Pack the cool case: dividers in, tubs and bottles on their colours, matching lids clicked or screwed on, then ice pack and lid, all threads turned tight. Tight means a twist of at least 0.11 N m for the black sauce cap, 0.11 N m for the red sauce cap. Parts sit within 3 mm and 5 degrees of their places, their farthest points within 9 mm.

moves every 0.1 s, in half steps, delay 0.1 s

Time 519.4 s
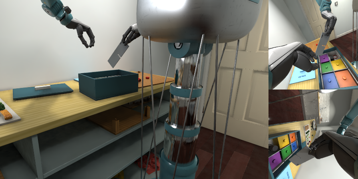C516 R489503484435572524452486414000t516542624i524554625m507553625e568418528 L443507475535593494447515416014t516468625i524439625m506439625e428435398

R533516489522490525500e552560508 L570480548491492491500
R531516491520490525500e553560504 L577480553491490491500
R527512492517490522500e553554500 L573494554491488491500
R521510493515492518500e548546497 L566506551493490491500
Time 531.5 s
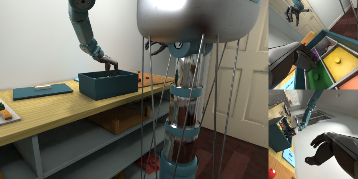C516 R524515526423560520438436455047t515516624i524578625m507578625e613440527 L470551488511599509424514436000t514461624i523446626m504446625e450462417

L500492500t500501499i500498499m501498499
L500488500t500505500i500494500m501494500
L500482502t500504501i500496501m500496501
L508482513499500504500t500509501i500492501m500492501
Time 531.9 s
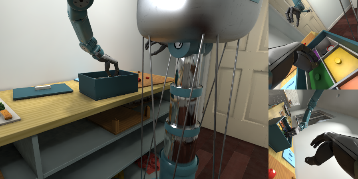C516 R524515526423560520438436455047t515516624i524578625m507578625e613440527 L470550488511599509424514436006t515463623i524442625m507442624e449461416

L514486526495500507500t500508501i500493500m500493501e499478531
L524492537491502509500t500506500m500494500
L524496541490500512500
L521498535491500509500
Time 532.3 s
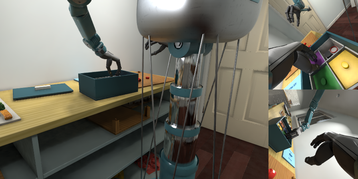C516 R524515526423560520438436455047t515516624i524578625m507578625e612440527 L472547493507600506423509436023t515472625i524434626m507434626e448457421

L512498525495500507500i500499500
L506500513
L503500506500500502500
hold
